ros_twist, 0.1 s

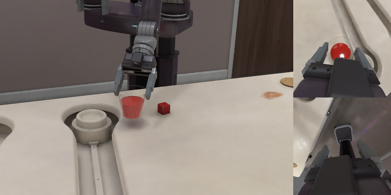R 350 -7 271, 0 0 -100, 0 -100 0, 94. L 619 298 106, 76 15 -64, 18 -98 -1, 86. Camera 1635 839 593, -82 -40 -40, -44 90 2

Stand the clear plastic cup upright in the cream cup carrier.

right_twist: {linear: {x: 0.000, y: 0.000, z: 0.000}, angular: {x: 0.00, y: 0.00, z: 0.00}}
right_gripper: {position: 0.094}
left_twist: {linear: {x: 0.009, y: -0.173, z: 0.082}, angular: {x: -0.02, y: 0.00, z: -0.28}}
left_gripper: {position: 0.085}
